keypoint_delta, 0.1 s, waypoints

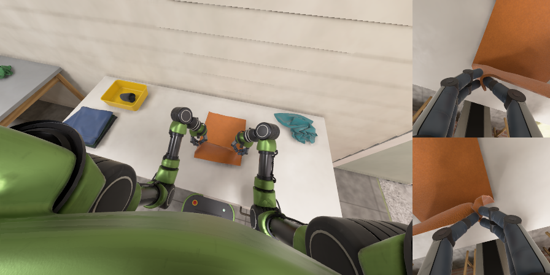R 184 712 302, -3 99 -11, 88 -3 -47, 0, tips 0 -12 145, 12 3 146, -12 4 145. L -44 708 354, -3 99 -11, 100 3 4, 0, tips 0 8 146, 12 -5 148, -12 -7 148. Base. Camera 1645, 0 88 48, 100 0 0

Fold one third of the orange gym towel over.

R510525542493495473493494473t500517492i500486493m500490496 L509525544495497472495495473t500481490i500516492m500515493 B500500500
